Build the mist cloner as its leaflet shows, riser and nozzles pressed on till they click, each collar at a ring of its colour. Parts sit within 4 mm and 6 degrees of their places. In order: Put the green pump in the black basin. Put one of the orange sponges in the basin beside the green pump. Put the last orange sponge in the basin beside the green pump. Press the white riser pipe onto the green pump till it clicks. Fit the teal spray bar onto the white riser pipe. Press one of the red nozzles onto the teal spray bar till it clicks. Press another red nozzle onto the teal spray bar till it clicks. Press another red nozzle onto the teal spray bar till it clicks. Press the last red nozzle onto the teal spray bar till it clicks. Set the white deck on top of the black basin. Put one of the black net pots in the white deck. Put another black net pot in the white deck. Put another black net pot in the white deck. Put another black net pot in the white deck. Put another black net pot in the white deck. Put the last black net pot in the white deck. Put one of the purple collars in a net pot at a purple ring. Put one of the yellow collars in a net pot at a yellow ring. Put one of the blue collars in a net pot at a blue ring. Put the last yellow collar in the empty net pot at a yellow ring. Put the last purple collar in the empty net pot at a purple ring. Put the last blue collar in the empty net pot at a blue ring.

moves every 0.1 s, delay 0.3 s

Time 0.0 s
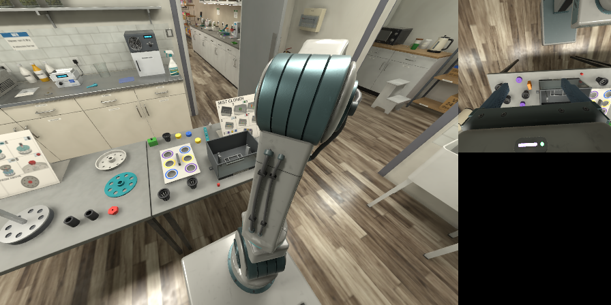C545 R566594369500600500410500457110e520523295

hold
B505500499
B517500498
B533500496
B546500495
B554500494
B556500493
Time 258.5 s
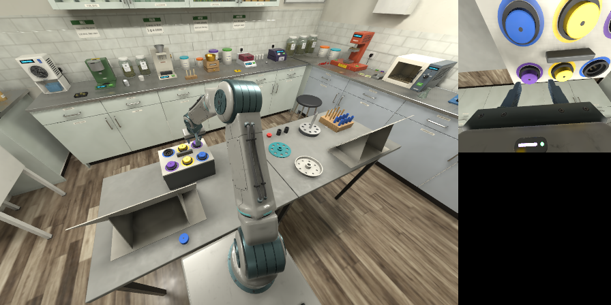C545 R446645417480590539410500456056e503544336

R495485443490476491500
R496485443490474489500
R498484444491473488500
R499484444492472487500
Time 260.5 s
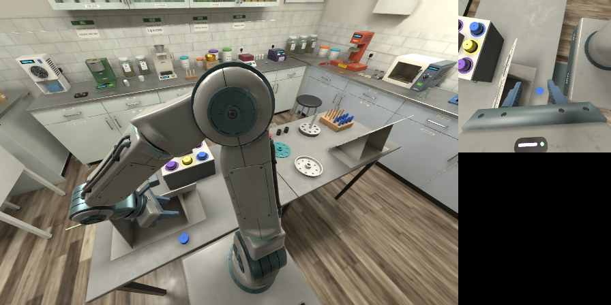C545 R449630305537584540572501431053e491529304

R500555499500498500500
R500554500
R500551500
R500545500
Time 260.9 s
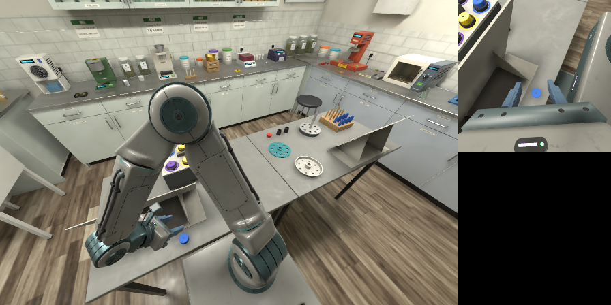C545 R449653303535580549581500442053e470543314

R500538500e473531508
R500530500e480526507
R500521500
R500513499
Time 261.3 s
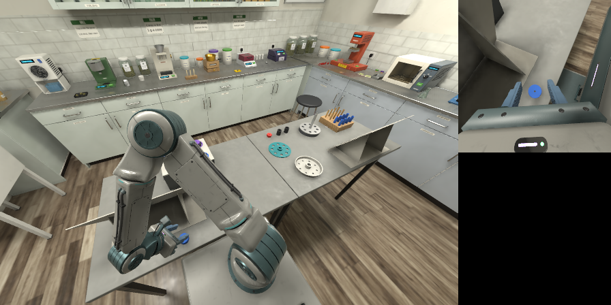C545 R449672303535580549582500442053e458554317

hold
hold
hold
hold
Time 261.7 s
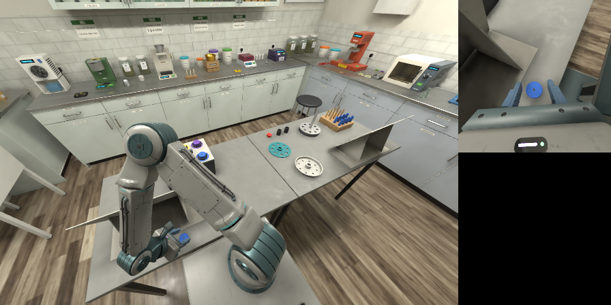C545 R449682303535580549582500442053e451563319

R499505501
R498511501
R497515500
R498515500
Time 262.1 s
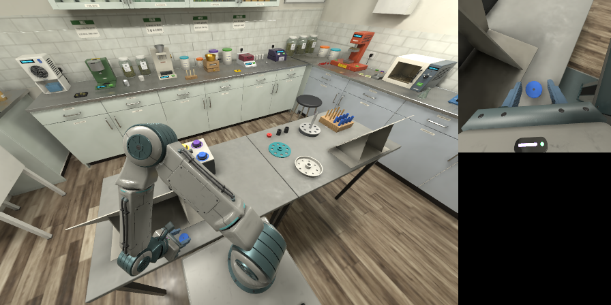C545 R448683303535580549582500442053e450563319

R500512500
R500508500
hold
hold
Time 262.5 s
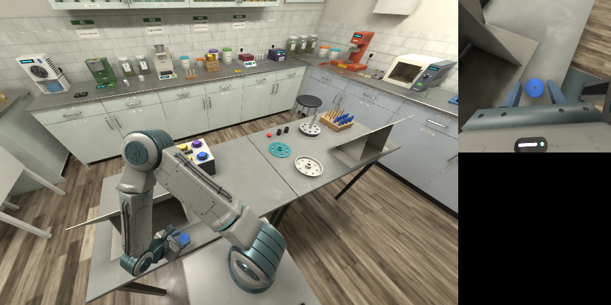C545 R448688303535580549582500442053e447567319

R501500500500500500481
hold
hold
hold
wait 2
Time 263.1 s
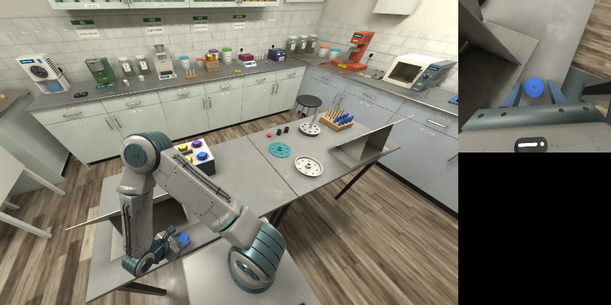C545 R448690303535580549582500442053e446569319

hold
hold
R500491500500500500493
R500481500500500500504
R501469500
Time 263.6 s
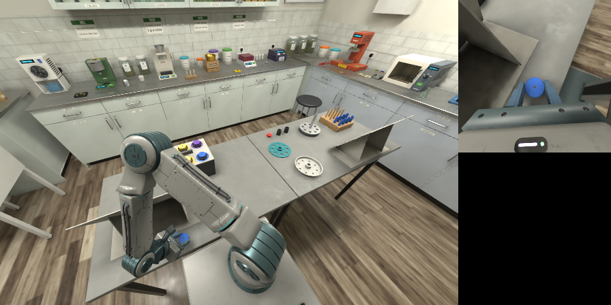C545 R448690303535580549582500442040e446569319

R501460500e526468498
R500452500e533463497
R501448501e537460493
R501446501e540460488
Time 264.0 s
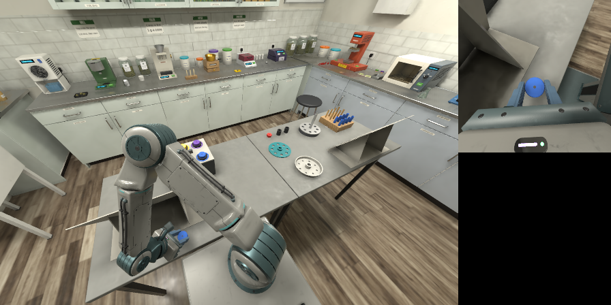C545 R448677303534580549582500442040e454559318

R500446500e541462485
R500446501e543465482
R500446503e544468479
R499447506e544472477
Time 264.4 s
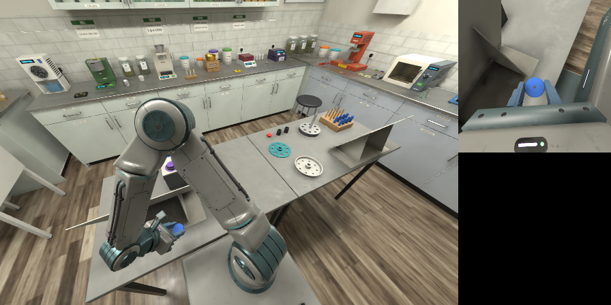C545 R448655303534580549582500442040e470542314

R497448510e542476475
R496450519e538480475
R494455527
R491464537
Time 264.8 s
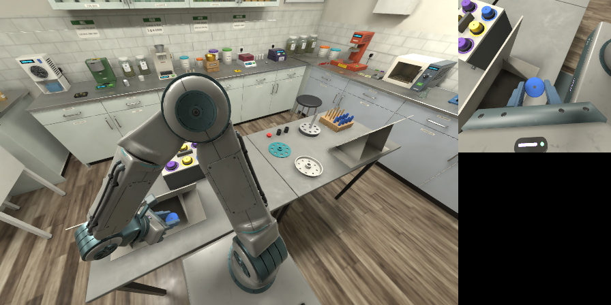C545 R447635305534580549582500442040e485532307

R487475544
R484488549
R482499551
R481508550e486517538
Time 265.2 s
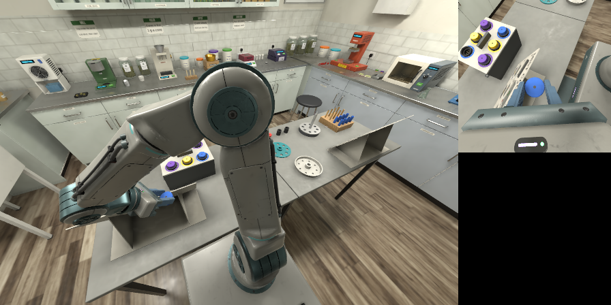C545 R444618317535580548582500442040e498525299

R480514548e484520540
R480519546e482522538
R479522545e482524534
R480522545e482525531
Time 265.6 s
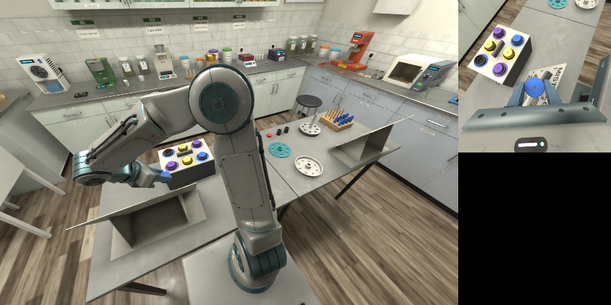C545 R437618338535580548582499442040e495530310

R480521546e483525529
R481520547501499501500e484526528
R481520547
R481520548
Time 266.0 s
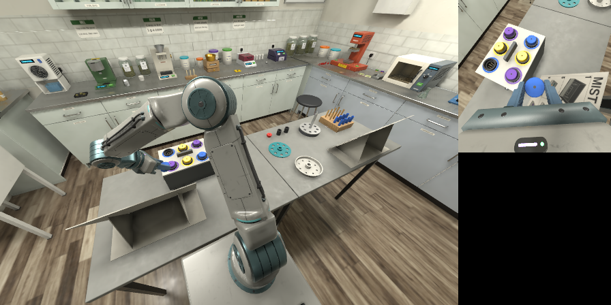C545 R428627357535580548581499442040e488540325

R481519548
R482518548
R482517547e484533519
R483517545e484534518
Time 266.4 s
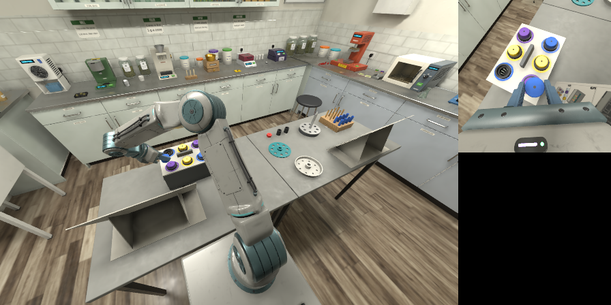C545 R419636380535580549582500442040e479554338

R484516541e484532514
R487514534
R490513527
R493512517
